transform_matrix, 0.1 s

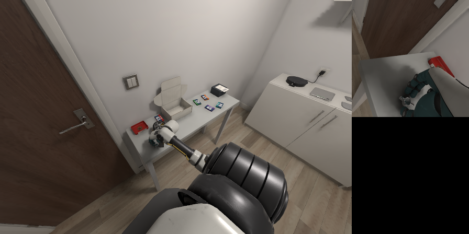R 429 -301 16, 0 0 -100, 91 41 0, 25, tips 15 27 124, 23 67 125, 6 67 126, -10 40 66, -22 39 59. Base. Head -48 45. Camera 50 -65 708, 47 -53 -71, -75 -67 1
matrix: -0.409 0.912 0.002 0.429 0.912 0.409 -0.003 -0.301 -0.004 0.001 -1.000 0.016; gripper: 0.025; thumb: 0.015 0.027 0.124; index: 0.023 0.067 0.125; middle: 0.006 0.067 0.126; ring: -0.010 0.040 0.066; little: -0.022 0.039 0.059
base: 0.000 0.000 0.000
head: -0.843 0.777

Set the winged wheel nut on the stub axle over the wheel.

matrix: -0.410 0.912 0.002 0.429 0.912 0.410 -0.004 -0.301 -0.004 0.000 -1.000 0.016; gripper: 0.024; thumb: 0.015 0.029 0.124; index: 0.023 0.065 0.125; middle: 0.006 0.064 0.125; ring: -0.010 0.040 0.067; little: -0.021 0.038 0.059
